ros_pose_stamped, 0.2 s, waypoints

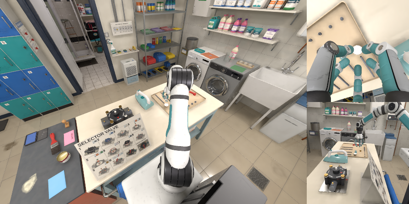R 554 -391 161, -1 1 -100, 99 11 0, 39, tips 0 -27 146, 26 -9 146, 16 22 146, -16 22 147, -26 -9 147. Base. Head -33 44. Camera 11 139 856, 59 -39 -70, -55 -83 0
pose: {position: {x: 0.5543, y: -0.3910, z: 0.1613}, orientation: {x: -0.666, y: -0.745, z: -0.003, w: 0.007}}
gripper: {position: 0.0386}
thumb: {thumb_x: 0.0000, thumb_y: -0.0273, thumb_z: 0.1464}
index: {index_x: 0.0258, index_y: -0.0087, index_z: 0.1463}
middle: {middle_x: 0.0163, middle_y: 0.0219, middle_z: 0.1461}
ring: {ring_x: -0.0159, ring_y: 0.0222, ring_z: 0.1465}
little: {little_x: -0.0259, little_y: -0.0086, little_z: 0.1467}
base: {forward: 0.0000, left: 0.0000, turn_left: 0.000}
head: {pan: -0.584, tilt: 0.776}

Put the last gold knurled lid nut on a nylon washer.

pose: {position: {x: 0.5484, y: -0.4315, z: 0.1561}, orientation: {x: -0.602, y: -0.798, z: -0.003, w: 0.003}}
gripper: {position: 0.0389}
thumb: {thumb_x: 0.0000, thumb_y: -0.0268, thumb_z: 0.1458}
index: {index_x: 0.0259, index_y: -0.0090, index_z: 0.1461}
middle: {middle_x: 0.0171, middle_y: 0.0222, middle_z: 0.1463}
ring: {ring_x: -0.0159, ring_y: 0.0223, ring_z: 0.1463}
little: {little_x: -0.0259, little_y: -0.0087, little_z: 0.1467}
base: {forward: -0.0001, left: -0.0002, turn_left: 0.000}
